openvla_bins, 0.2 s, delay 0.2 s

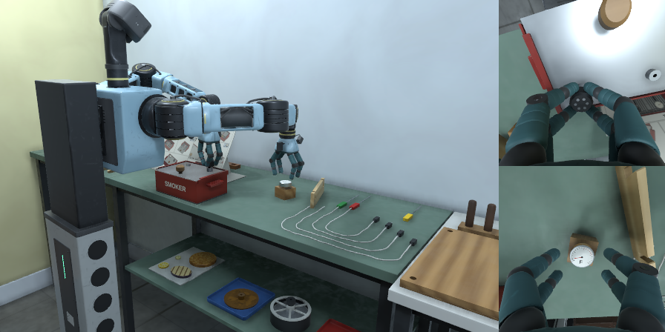R 137 25 1474, 0 96 26, 73 18 -65, 60, tips 19 -38 131, 19 38 131, -19 38 131, -19 -38 131. L -151 -15 1505, -1 96 26, -59 -21 78, 6, tips 19 10 130, 19 -12 131, -19 -14 130, -19 13 131. Base. Camera 502, 1 -97 -26

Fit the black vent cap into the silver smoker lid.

128 128 128 128 128 128 139 128 128 128 128 128 128 128 128 128 128 128 128 127 129 128 128 128 128 0 128 128 128 128 128 128 128 128 128 128 128 128 128 128 128
